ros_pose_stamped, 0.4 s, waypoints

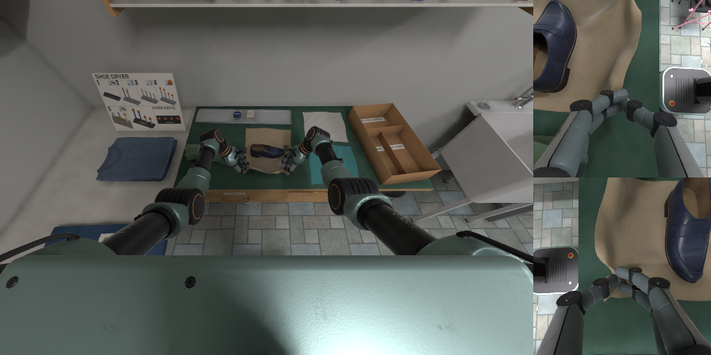R 602 -91 65, 0 46 -89, 100 0 0, 0, tips 0 -14 144, 12 -1 146, -12 1 143. L 589 103 67, 0 -46 -89, -100 0 0, 0, tips 0 2 143, 12 0 143, -12 -10 146. Base. Head 0 60. Camera 122 0 801, 49 0 -87, 0 -100 0
right_pose: {position: {x: 0.6024, y: -0.0911, z: 0.0652}, orientation: {x: -0.687, y: -0.686, z: -0.170, w: 0.168}}
right_gripper: {position: 0.0000}
right_thumb: {thumb_x: 0.0000, thumb_y: -0.0137, thumb_z: 0.1437}
right_index: {index_x: 0.0115, index_y: -0.0009, index_z: 0.1456}
right_middle: {middle_x: -0.0115, middle_y: 0.0015, middle_z: 0.1433}
left_pose: {position: {x: 0.5891, y: 0.1030, z: 0.0670}, orientation: {x: 0.688, y: -0.687, z: 0.166, w: 0.167}}
left_gripper: {position: 0.0000}
left_thumb: {thumb_x: 0.0000, thumb_y: 0.0019, thumb_z: 0.1426}
left_index: {index_x: 0.0115, index_y: -0.0002, index_z: 0.1432}
left_middle: {middle_x: -0.0115, middle_y: -0.0098, middle_z: 0.1459}
base: {forward: 0.0000, left: 0.0000, turn_left: 0.000}
head: {pan: 0.000, tilt: 1.052}

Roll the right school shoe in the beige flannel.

right_pose: {position: {x: 0.5985, y: -0.0911, z: 0.0653}, orientation: {x: -0.687, y: -0.686, z: -0.170, w: 0.168}}
right_thumb: {thumb_x: 0.0000, thumb_y: 0.0060, thumb_z: 0.1342}
right_index: {index_x: 0.0115, index_y: -0.0181, index_z: 0.1354}
right_middle: {middle_x: -0.0115, middle_y: -0.0091, middle_z: 0.1381}
left_pose: {position: {x: 0.5847, y: 0.1021, z: 0.0668}, orientation: {x: 0.688, y: -0.687, z: 0.166, w: 0.167}}
left_thumb: {thumb_x: 0.0000, thumb_y: -0.0154, thumb_z: 0.1321}
left_index: {index_x: 0.0115, index_y: 0.0106, index_z: 0.1375}
left_middle: {middle_x: -0.0115, middle_y: 0.0090, middle_z: 0.1371}
base: {forward: 0.0030, left: 0.0000, turn_left: 0.000}
head: {pan: -0.002, tilt: 1.052}
